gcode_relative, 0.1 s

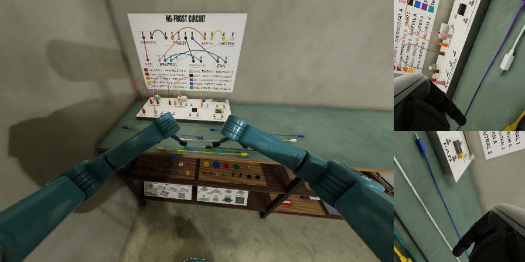R 576 -171 89, 1 -51 -86, 100 -8 6, 13, tips 15 27 124, 16 67 125, 6 44 74. L 570 227 89, 1 51 -86, -100 -6 -5, 14, tips 15 -27 124, 16 -67 126, 6 -44 75. Base. Camera 147 8 525, 74 7 -66, 10 -100 0

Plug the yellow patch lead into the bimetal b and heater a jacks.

T1 G91 G1 X-0.8 Y-2.4 Z-4.5 A-3.5 B0.9 C1.0 S13.0
T2 G91 G1 X0.7 Y1.1 Z-4.6 A3.7 B0.8 C-0.8 S12.9
